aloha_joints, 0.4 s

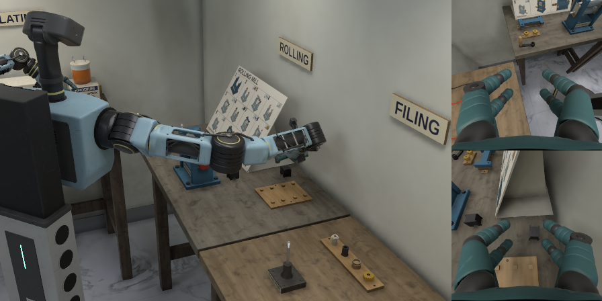R joints 43 80 -43 55 134 -74 9, 508 -552 901, 55 53 -64, 69 -72 0, 50, tips 19 -33 131, 19 33 131, -19 33 131, -19 -33 131. L joints 53 96 -46 110 -47 61 -143, 461 310 1010, 38 -66 -64, -87 -50 0, 47, tips 19 32 131, 19 -31 131, -19 -31 131, -19 31 131. Torso joints 611. Base. Camera -1017 -1025 1681, 82 37 -44, 41 -91 0
[0.925, 1.669, -0.801, 1.914, -0.814, 1.068, -2.489, 0.42, 0.019, 0.032, 0.131, 0.019, -0.031, 0.131, -0.019, -0.031, 0.131, -0.019, 0.031, 0.131, 0.745, 1.400, -0.744, 0.963, 2.330, -1.285, 0.159, 0.45, 0.019, -0.033, 0.131, 0.019, 0.033, 0.131, -0.019, 0.033, 0.131, -0.019, -0.033, 0.131, 0.611, 0.000, 0.000, 0.000]

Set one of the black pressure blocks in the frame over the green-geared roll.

[0.925, 1.671, -0.802, 1.915, -0.812, 1.067, -2.490, 0.42, 0.019, 0.032, 0.131, 0.019, -0.032, 0.131, -0.019, -0.032, 0.131, -0.019, 0.032, 0.131, 0.756, 1.355, -0.741, 0.931, 2.288, -1.218, 0.202, 0.45, 0.019, -0.033, 0.131, 0.019, 0.033, 0.131, -0.019, 0.034, 0.131, -0.019, -0.033, 0.131, 0.611, 0.000, 0.000, 0.000]
